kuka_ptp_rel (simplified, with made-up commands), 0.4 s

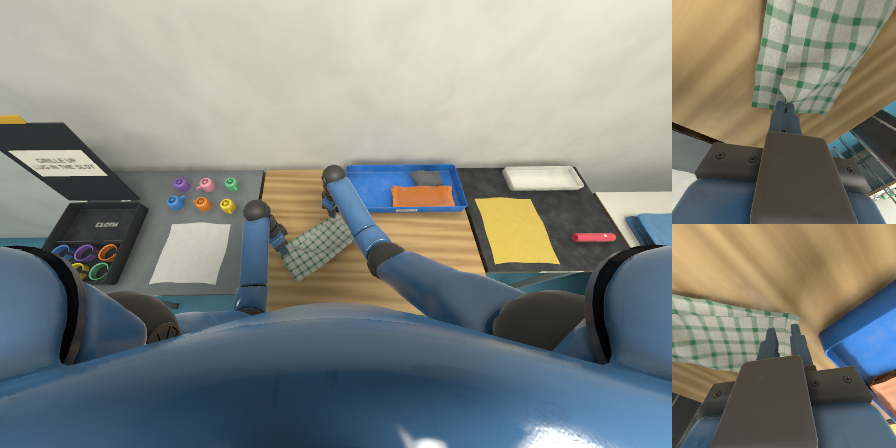R joints -25 28 64 0 -92 -32, 552 7 834, -1 0 -100, 84 -54 -1, 21. L joints 3 -1 101 10 -112 -50, 387 197 828, -20 -18 -96, -73 -63 27, 2. Torso joints 721. Base. Head 0 63. Camera 93 0 1627, 45 0 -89, 0 -100 0

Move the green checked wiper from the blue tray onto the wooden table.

R: PTP_REL {A1 -0.34, A2 0.04, A3 -1.14, A4 -0.15, A5 0.93, A6 -18.83}
L: GRIP(0.0)
